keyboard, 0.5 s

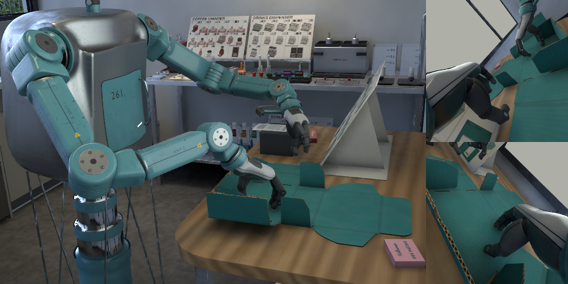R 91 521 1104, 1 99 12, 100 -2 9, 50, tips 15 14 124, 21 79 125, 4 80 125. L 229 471 1320, 10 91 -40, -22 41 89, 39, tips 15 -9 116, 15 -84 116, 6 -43 74. Base. Camera 539, -1 31 95, 100 5 0

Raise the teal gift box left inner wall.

R> x15 middle 1 -1 0 L> a5 f39 w54 i5 e4 j1 x1
